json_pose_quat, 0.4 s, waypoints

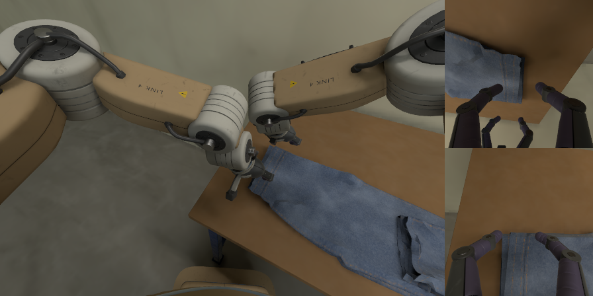R 534 -167 888, 51 -35 -78, -47 -88 8, 54, tips 0 -36 146, 0 35 147. L 398 -68 876, 38 -30 -88, 41 90 -14, 53, tips 0 35 146, 0 -34 147. Base. Head 3 49. Camera 105 4 1318, 66 4 -75, 6 -100 0
{"right": {"position": [0.534, -0.167, 0.888], "rotation": [0.116, 0.919, -0.219, 0.307], "gripper": 0.054, "thumb": [0.000, -0.036, 0.146], "index": [0.000, 0.035, 0.147]}, "left": {"position": [0.398, -0.068, 0.876], "rotation": [0.220, 0.187, 0.950, -0.115], "gripper": 0.053, "thumb": [0.000, 0.035, 0.146], "index": [0.000, -0.034, 0.147]}, "base": [0.000, 0.000, 0.000], "head": [0.058, 0.848]}

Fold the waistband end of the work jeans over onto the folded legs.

{"right": {"position": [0.542, -0.154, 0.870], "rotation": [0.137, 0.920, -0.180, 0.321], "gripper": 0.057, "thumb": [0.000, -0.037, 0.146], "index": [0.000, 0.037, 0.147]}}
